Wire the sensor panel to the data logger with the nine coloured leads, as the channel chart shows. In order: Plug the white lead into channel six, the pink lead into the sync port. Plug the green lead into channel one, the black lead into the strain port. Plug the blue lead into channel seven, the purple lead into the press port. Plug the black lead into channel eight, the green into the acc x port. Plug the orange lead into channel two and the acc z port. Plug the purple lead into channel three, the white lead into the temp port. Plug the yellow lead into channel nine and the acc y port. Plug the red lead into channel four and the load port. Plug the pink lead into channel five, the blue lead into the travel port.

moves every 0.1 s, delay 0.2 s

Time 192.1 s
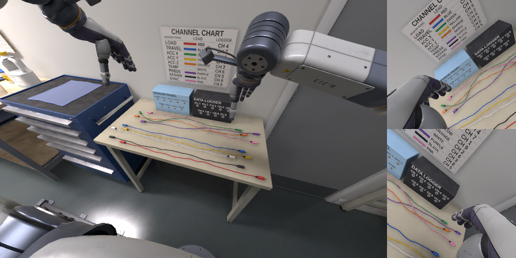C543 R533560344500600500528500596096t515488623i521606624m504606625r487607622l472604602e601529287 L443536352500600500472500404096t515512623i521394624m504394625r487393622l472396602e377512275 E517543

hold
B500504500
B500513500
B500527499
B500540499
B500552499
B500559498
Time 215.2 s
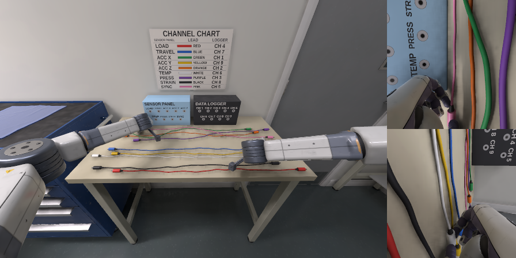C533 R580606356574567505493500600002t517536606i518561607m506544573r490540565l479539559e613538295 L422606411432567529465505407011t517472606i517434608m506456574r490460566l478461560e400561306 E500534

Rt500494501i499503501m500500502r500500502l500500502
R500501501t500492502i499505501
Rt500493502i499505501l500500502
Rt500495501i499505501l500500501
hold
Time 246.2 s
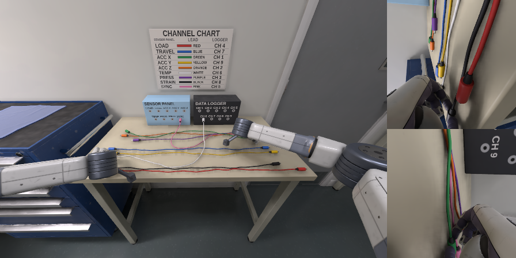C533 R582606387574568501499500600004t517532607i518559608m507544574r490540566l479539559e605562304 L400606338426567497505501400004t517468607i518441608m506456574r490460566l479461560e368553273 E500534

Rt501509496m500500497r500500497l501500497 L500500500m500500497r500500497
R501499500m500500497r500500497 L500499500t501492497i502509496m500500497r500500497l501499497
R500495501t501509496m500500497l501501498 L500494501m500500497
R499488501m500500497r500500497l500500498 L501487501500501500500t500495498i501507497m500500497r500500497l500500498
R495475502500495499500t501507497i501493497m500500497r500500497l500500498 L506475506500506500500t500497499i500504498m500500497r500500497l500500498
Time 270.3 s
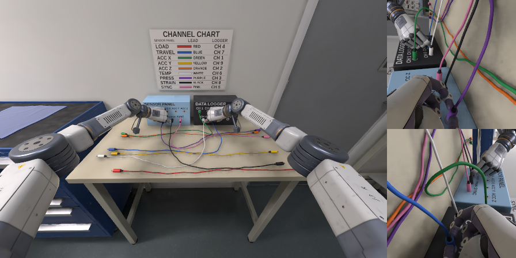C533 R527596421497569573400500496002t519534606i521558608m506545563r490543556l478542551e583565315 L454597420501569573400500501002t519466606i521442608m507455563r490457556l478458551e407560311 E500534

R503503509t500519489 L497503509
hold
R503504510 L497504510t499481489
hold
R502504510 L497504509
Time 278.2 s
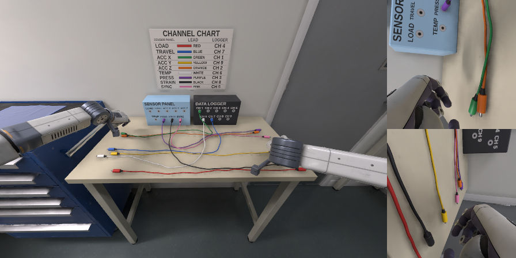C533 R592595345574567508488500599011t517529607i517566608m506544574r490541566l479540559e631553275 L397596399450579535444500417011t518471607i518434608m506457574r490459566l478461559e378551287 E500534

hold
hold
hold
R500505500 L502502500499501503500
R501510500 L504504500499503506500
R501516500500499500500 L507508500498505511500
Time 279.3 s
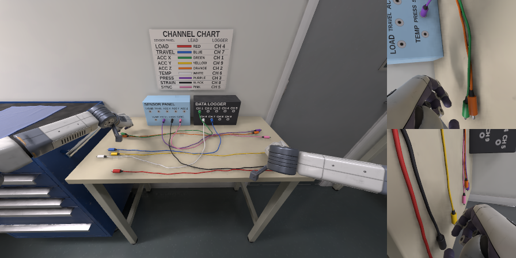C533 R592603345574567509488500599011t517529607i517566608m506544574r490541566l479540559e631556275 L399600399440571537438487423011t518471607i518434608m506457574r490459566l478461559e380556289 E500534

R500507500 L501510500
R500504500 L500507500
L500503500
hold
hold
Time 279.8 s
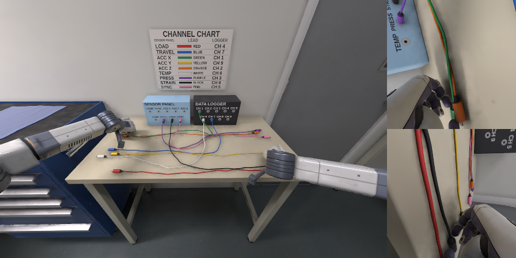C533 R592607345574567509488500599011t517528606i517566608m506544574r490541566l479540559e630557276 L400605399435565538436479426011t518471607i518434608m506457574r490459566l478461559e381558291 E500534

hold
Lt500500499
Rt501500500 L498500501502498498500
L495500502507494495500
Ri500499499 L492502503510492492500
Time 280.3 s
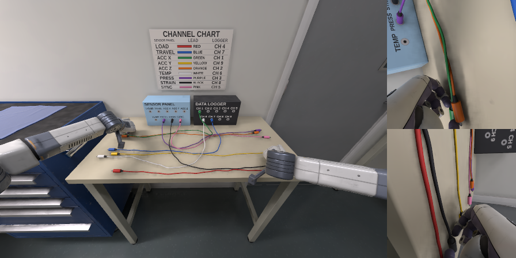C533 R592607345574567509488500599011t517528606i517566608m506544574r490541566l479540559e631557276 L400606399435565538436479426011t517471607i518434608m506457574r490459566l478461559e381558291 E500534

L491504503512491491500
L493504502510492492500
Rt502500500
Ri500500501
hold
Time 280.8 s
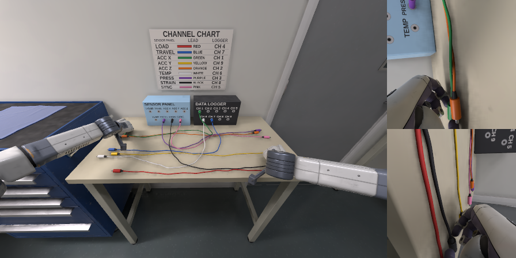C533 R592607345574567509488500599011t517528606i518565607m506544574r490541566l479540559e631557276 L397607400438567541444498417011t517471606i518434608m506457574r490459566l478461559e378562288 E500534

hold
Rt502499501
hold
L500501501
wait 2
Lt500500501
hold
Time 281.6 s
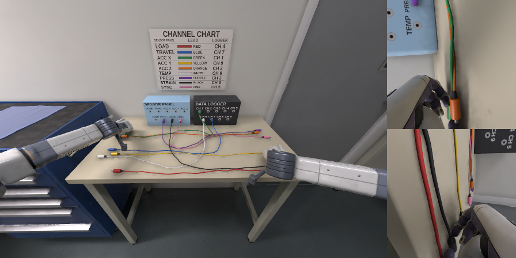C533 R592607345574567509488500599011t517528606i518565608m506544574r490541566l479540559e630557276 L397607400438567541445500417010t517471606i518434608m506457574r490459566l478461559e378562288 E500534

hold
L501501500t500495500i500505500
Ri500500499 L502501500
hold
Li501505500
Li501505500
Ri500500501 Lt500503500i500503500
Lt500501499i500501499
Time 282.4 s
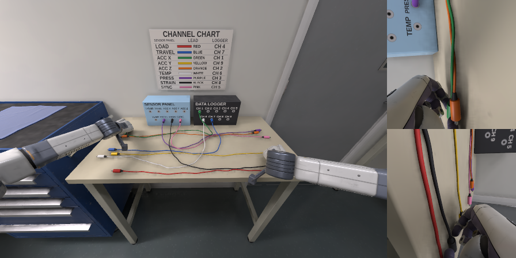C533 R592607345574567509488500599011t517528606i518565607m506544574r490541566l479540559e630557276 L398607400438567541445500417004t517467606i518439608m506457574r490459566l478461559e378562288 E500534

Rt502499502 Lt501497498i501503498m500500498r500500498l501499498
Lt501495498i501505497m500500497r500500497
L500500500m500500497l501499497
Rt501499501 L499498501t501495498i501506498m500500497r500500497
L499496503i501504499m500500497r500500497l500500498
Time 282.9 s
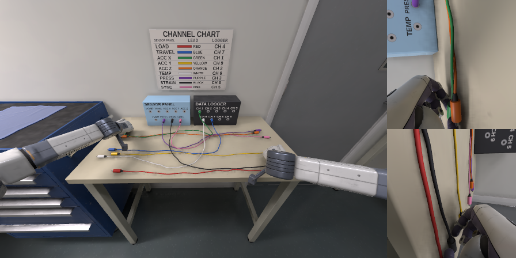C533 R592607345574567509488500599011t518529607i518566608m506544574r490541566l479540559e631557276 L398607400438567541445500417003t518467606i519441607m506457572r490459564l479460558e378562288 E500534

L498495507t500497499i500502500m500500497l500500498
L498495511t500498499m500500497r500500497l500500498
L496498514r500499498l500499498
L496501515m500499499
L497504511
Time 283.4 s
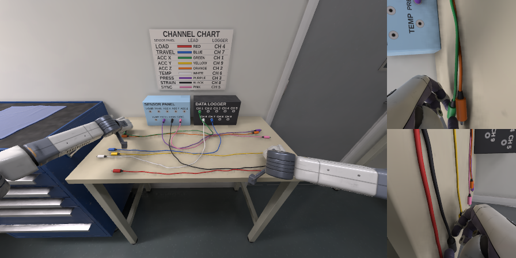C533 R592607345574567509487500599011t517528607i518566608m506544574r490541566l479540559e631557276 L397605403438567541445500417003t518467606i518442608m506457567r490459560l479460554e379562289 E500534

L499505506
L500505502
hold
L500501500
hold
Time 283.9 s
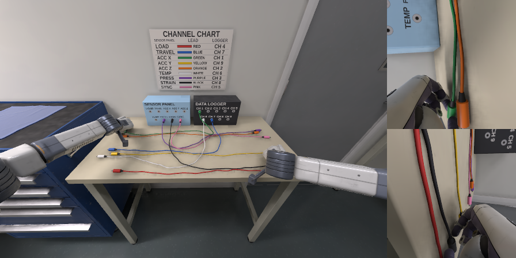C533 R592607345574567509487500599011t517528607i518566608m506544574r490541566l479540559e630557276 L396607407438567541445500417003t518467606i518441608m506456567r491459559l479459553e382562292 E500534

hold
Lt500499499i500501499
L500500500t501500500i500501500
Lt500503500i500498500
Rt502499500 Lt500505502i499496500
Lt500506501i500495500
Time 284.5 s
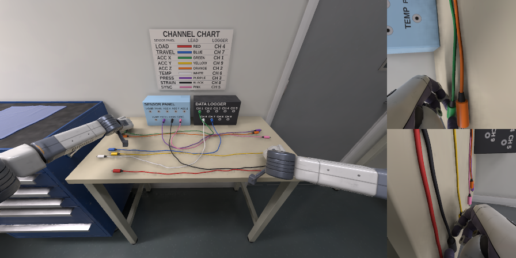C533 R592607345574567509488500599011t517528607i518566608m506544574r490541566l479540559e631557276 L396607407438567541445500417003t517467606i518441608m506456567r491459559l479459553e382563292 E500534

Lt500504500
Li500498500
Rt502499501 Lt500501499
Lt500499500i499499500m500500503r500500502l500500502
Lm500501504l500502503
L503501500500496500500m500501505
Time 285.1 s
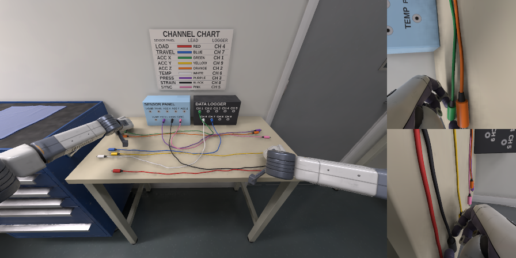C533 R592607345574567509488500599011t517528606i518565608m506544574r490541566l479540559e631557276 L396607406438567541445500417012t517473606i518436608m506456567r491459559l479459553e382563292 E500534

Ri500500499 L508502500500488500500m500500504r500500502l501502503e510499510
Re500499501 L510502500500486500500l500500502
Lr499500502
Lt501500500r499500502l500499501
Ri500500501
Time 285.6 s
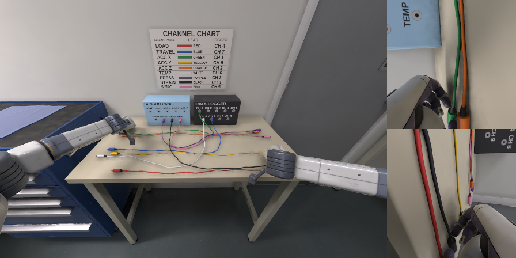C533 R592606345574567509488500599011t518528606i518565607m506544574r490541566l479540559e630557276 L398606406433567532456500410011t517472607i517435608m506456573r491459562l479461558e385562295 E500534

hold
Rt500504501i500496501 Lt501495500i501505500m500500502r500501502l500500501
R499502500t500505500i500495500
R498501500i500495500 Li501505500m500500501
Ri501494500 Li500505500
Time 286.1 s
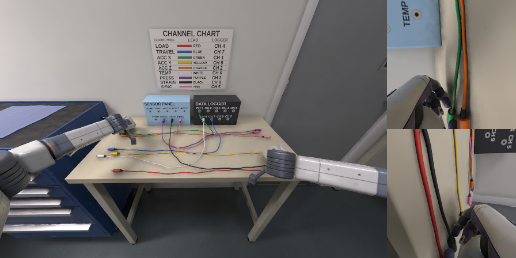C533 R592606345574567509488500599009t517529607i518564608m506544574r490541566l479540559e630557276 L398606406433567532457500410008t517470606i518436608m506456574r490459565l478461559e385562295 E500534

Li500505500
Rt500502500i501494500 Lt500498500i500505500
Rt500499499i500497498 Lt500500499i500502499
Rt501504498i501494497m500500498r500500498l500500499 Lt501497498i501505497m500500497r500500498l501500498
Rt501508496i502491495m500500497r500500497l500500497 L499502500t501493496i502508495r500500497
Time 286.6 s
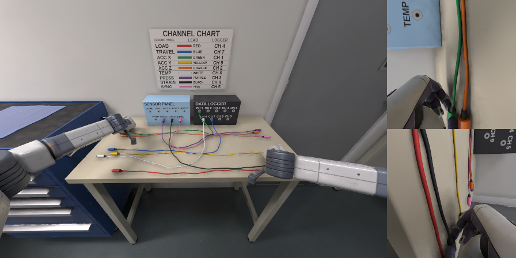C533 R591606345574567510488500599003t517533607i518559609m506544574r490541566l479540559e630557277 L398606406433567532457500410003t517467607i518441609m506456574r490460566l478461559e385562295 E500534

Rt501510496i502490495m500500497 L499501500m500500497l501499497
R500499500m500500497r500500497 L500500500t501491496i502509496m500500497r500500497
R501495500m500500497r500500497l501501498 L500497500m500500497r500500497l501500498
R502488501500499500500m500500497l501501498 L501491500m500500497l500500498
R498476505500494500500t500506497i501492496m500500497r500500497l500501498 L503478499500503500500t501492497i501508496m500500497r500500497l500500498
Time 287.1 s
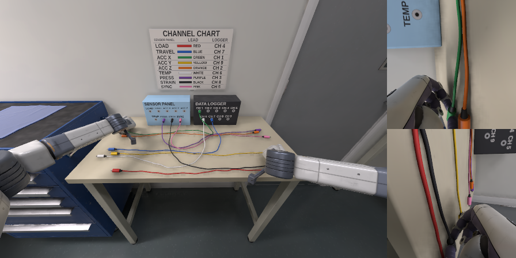C533 R591606345574567509488500599002t518533606i519558608m506544571r490540563l479540556e630557276 L398606406433567532457500410002t518466606i519442608m506456570r490460562l479460556e385562295 E500534

R493466511500489500500t501504498i501495497m500500497r500500497l500500498 L505466497501507500500t501495498i500505497m500500497l500500498
R487464517500484500500m500500497l500500498 L508461494501511500500t500496498i499504498m500500497r500499497l500499498
R483469522500481500500i501494497m500500497r500501498l500500498e501487497 L510463492500514500500i500504498m500500497l500499498
R479477527500480500500t500506497i501493496r499501498 L514465491500516500500m500499498
R477483530500480500500i501492496m500501498l500501499 L517467491500516500500r500499499l500499499
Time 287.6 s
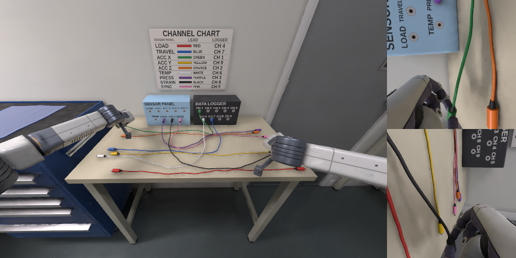C533 R588593350571567521472500596003t518533606i519558608m506544566r491540559l479541553e631553274 L400593405436567539448500415002t518466606i518442608m506456565r490459558l478459553e383558293 E500534

R474490530500479500500t500508496r499501498l500501499 L523471492500516500500r500498499
R474493530501479501500t500509496i502491495 L528476494499516500500i501506497e499488498
R473496531501480501500t500510495i502490494r500501499 L533482496499517500500i500505497e501489500
R473498531500480500500r500501499 L537488498500516499500i500505498
R472500531500480500500 L538494499500516499500
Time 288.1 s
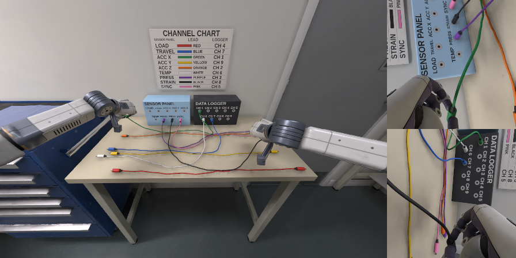C533 R576586365560567544441500581003t518533607i518558608m506545563r490542556l478542551e629549277 L412578401449567555427499432003t518466606i519442608m506455564r490457557l478458552e379551288 E500534

R472501531500479501500 L539497501500516500500
R472501531501479501500 L539499501500516500500
R473501531501480501500e486494517 L539499501500516500500
R472502531500480500500e484493519 L538501501500516500500
R472501531500479500500 L538500502500516500500
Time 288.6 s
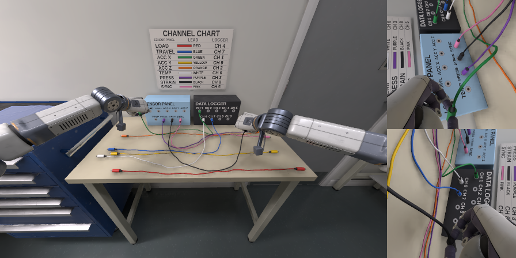C533 R561586381542567561417500556003t518533606i518558608m506545563r490543556l478542551e624549285 L431576402466567567411500455003t518466606i518442608m506455564r490457556l478458552e382550291 E500534

R472501531500479500500 L539501502500516499500
R474503531500480500500 L539501503500516499500
R475504532500480500500 L538503506500517500500
R477508533500480500500 L535506510500516500500
R482513534501480501500 L526511516500513500500
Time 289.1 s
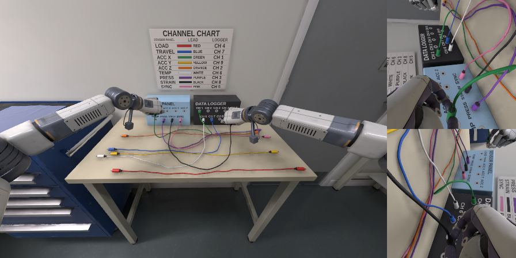C533 R547587397519567572403501525003t518533606i518558608m506545563r490543556l478542551e615546295 L451576403486567573402500481003t518466606i518442608m506455564r490457556l478458552e388552298 E500534

R487520532500482501500 L516515522500510500500i501506497e524510517
R493522529501488501500 L506514523i501505497m500500499
R497519524501495500500 L502510521
R500512517 L499505514
R500504511t500506497i501492496m500500499r500501500 L500502509500500500500
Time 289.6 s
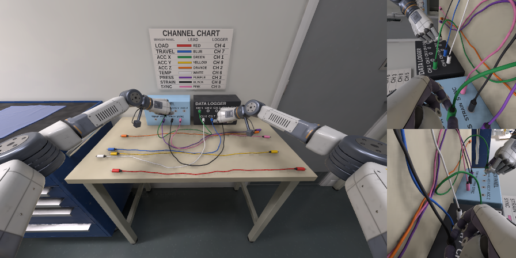C533 R539595412498567574400499498003t518533606i518558608m506545563r490543556l478542551e601558306 L461582412498567574400500498003t518466606i518442608m506455563r490457557l478458552e400557306 E500534

R500501505t500504498i501494497 Lm500500501
R500500502 L500500502
Rm500500501
hold
hold
hold
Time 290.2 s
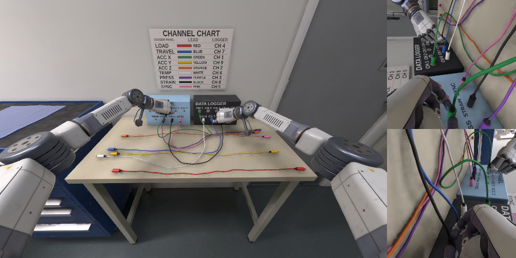C533 R539597417499567574400500498003t518533607i518558609m506545563r490543556l478542551e596562309 L461583416499567574400500498003t518466606i518442608m506455564r490457556l478458552e404558309 E500534

hold
L500499500
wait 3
R500500502499498500500t500505497r500499501 L500500503499501500500i501506497
R500500504497496500500t500508496i502491495 L500500506t501493496i502508495
R499500505t500509496i502490495 L500501507499501500500t501492496i502509495
R499500505r500501499 L499501507t501491496i502510495m500500499
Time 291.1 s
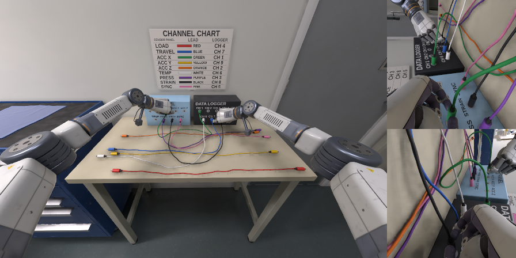C533 R539597417498567574400500497003t518533606i518558609m506545563r490543556l478542551e595562310 L461583417499567574400500499003t518466606i518442608m506455564r490457556l478458552e405558309 E500534

R500500505t501509495m500500499 L499500506l501500499
R501500506i502490494 L499500506
R501501508t501511494i502488493 L499501507t501490495i502511494
R501502508t500513493i502486492 L498502508t501488494i502512493
R501503508t500515492i503485491 L498503508t501486493i502514492
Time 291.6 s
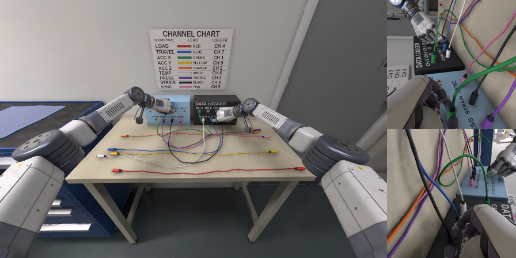C533 R539596420496569572400500495003t518533606i519558608m506545563r490543556l478542551e591562312 L461583420500568574400500500003t518466606i519442608m506455563r490457556l478458551e409558312 E500534

R502503508t500517490i503483489 L498503508t501484492i501515490r500500499
R501504508t501519489i502482488 L498503508t501483491i502517489
R501503509i504481487 L497503508t501481489i503518488
R502504509i503481487 L497504509
R502504510 L497504510
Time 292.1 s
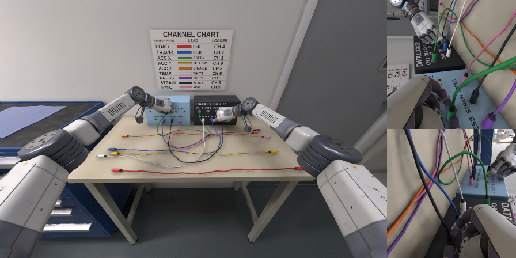C533 R539596421496569572400500494003t519533606i519558608m506545563r490543556l478542551e588563314 L461583421500568574400500500003t519466606i519442608m506455563r490457556l479458551e411559313 E500534

R502504509
R502504508 L497504509
R502504507 L497504509
R502504508
R502504509 L497504509
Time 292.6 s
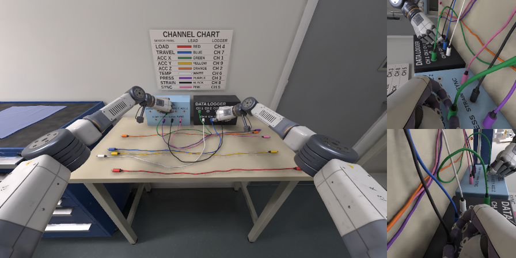C533 R539596423496569573400500494003t520533606i519557608m506545563r490543556l478542551e586563314 L461583422500568574400500500003t520466606i519442608m506455563r490457556l479458551e412559314 E500534

hold
R503505510 L497505510
R503505511
L496505511
R503505512
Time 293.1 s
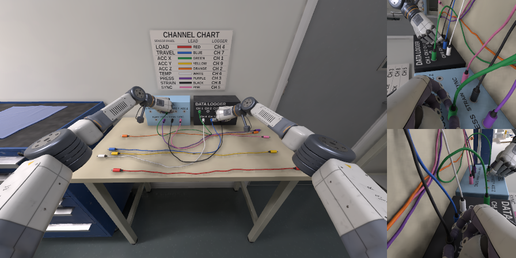C533 R539596423496569572400500494003t521533606i519558608m506545563r490543556l478542551e585563315 L461583423500567574400500500003t520466606i519442608m506455563r490457556l479458550e413559314 E500534

L496505512
R503506513
L496506513
R504506513 L495506514
R504506513 L495506515
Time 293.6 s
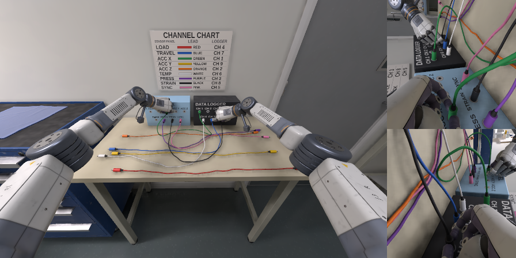C533 R539596424496569573400500494003t521533606i519557608m506545563r490543556l478542551e584563316 L461583424500566575400500501003t521466606i519442608m506455563r490457556l479458550e414559315 E500534

hold
R502505508 L497504509
R501503503 L499503504
R500503502 L499503503
hold
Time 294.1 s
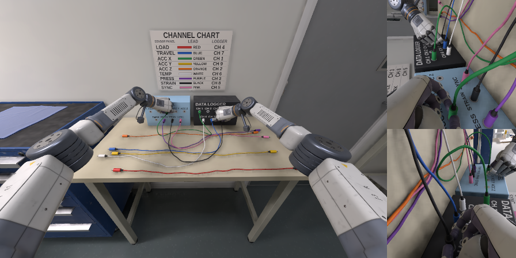C533 R539596424496568573400500494003t521533606i519557608m506545563r490543556l478542551e583563316 L461582423500566575400500500003t521466606i519442608m506455563r490457556l479458550e414559315 E500534

hold
hold
R500502500 L500502501
R500502498 L501501498
Rt499518490i503483489 L501501497
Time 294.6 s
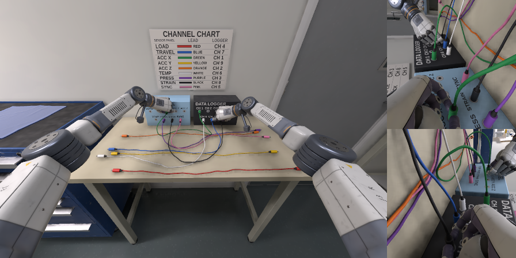C533 R539596423496569573400500495003t521533607i519557608m506545563r490543556l478542551e586563314 L461582422500566575400500500002t521466606i519442608m506455563r490457556l479458550e412559313 E500534

Rt499515492i503485491 Lt500482490i503517489r499499500
Rt500517490i503483489 Lt501481489i503518488
R499501499t500519489i504482488 Lt502481488i504519487
Rt500517490i504483489
Rt501519488i504482487
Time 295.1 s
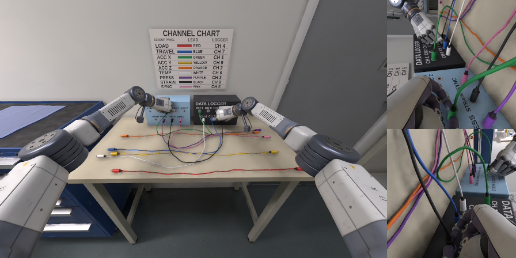C533 R539596422496569573400500495003t520533607i518557609m506545563r490543556l478542551e587563313 L461583421499567574400500499002t519466607i519442609m506455563r490457556l479458551e411559312 E500534

Rt501520488i505481487
Rt500511494i502490494 Lt501490494i502510494
R500501500t499500500i500499500 L500500500t500501500i500501500
Rt500498500i500502500 L500499500t500502500i500498500
R500500500t500495500i499504500 Lt500505500i500496500
R500497499t500492501i499509499m500499503r500499502l500499501e503493500 L500496498t499507500i499491499m500501503r500501502l500501501
R500492496t498493501i499508499m500499507r500500504l500499503e508491497 L500490492t499505500i499493499m500501506r500500504l501503503e489492497
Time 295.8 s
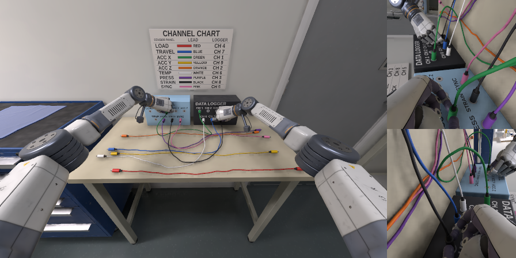C533 R539596422496569572400500495004t520533607i518558609m506545563r490543556l478542551e587563313 L461583421499568574400500499004t519467607i518442609m506455563r490457556l478458551e411559312 E500534

R500484488501501500500t498499499i499505499m500499509r500499505 L500484483500498500500t499501500i499496499m500500507r500501504l501502505e479488490
R500479479500503500500i500501500r500497505l501498506 L500482472500493500500m500500506r500503504l500501504e468483484
R503480474500507500500t499503499i500499500m500500505r500497504 L496486468500487500500m500500506r500503504l500500502
R505485475500512500500r500499504l500500503 L489492470500483500500r500500503l500500503
R510491479500515500500r500500502l500500502 L481498477500481500500r500499504
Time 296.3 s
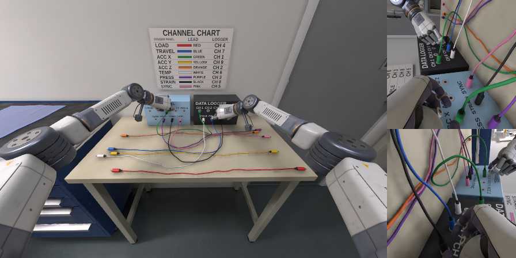C533 R539591417498569573400500497013t518527607i517566608m506543571r490542561l478540555e594558310 L461577415496568573400500496013t518473607i517434608m506456570r490458560l479461555e404554308 E500534

R515495484500516500500m500500501r500500502l500500502 L475501484500480500500r500500502l500500503
R521498489500516500500r500500502 L472501489500479499500r500500502
R524500491500516500500 L470501491500479499500r500501501
R525500494500516500500 L470501492500480500500l501500501
R525501495500516500500 L470502493499479500500
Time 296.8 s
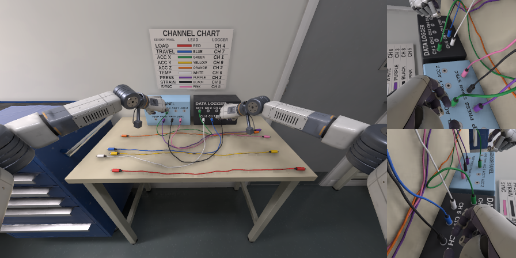C533 R545587408515568572402501520011t517528606i517566608m506543574r490540565l479539559e606547302 L451576404473567569407500464012t518472607i517434608m506456574r490460565l478461559e391547299 E500534

R525501497500516500500e507490492 L470503494499479500500
R525502497500516500500 L470504495500479500500
R525503498500516500500 L470506495500480501500
R525503498500516500500 L471508495500480501500
R525503498500516500500 L472511495500479500500e499500499
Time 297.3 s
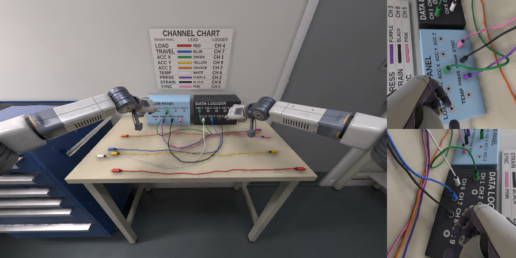C533 R558587405534568565411501545011t517528606i517566608m506543574r490540566l479539560e611542298 L435577400452568556424500435012t518472607i517434608m506456574r490460566l479461559e387546296 E500534

R525504498501516500500 L472512495500479500500
R525505498501516500500 L473513495500479500500
R524507499500516499500 L474515495500480501500
R524507500500516499500 L475517495500480501500
R524508500500516499500 L476519496500480501500
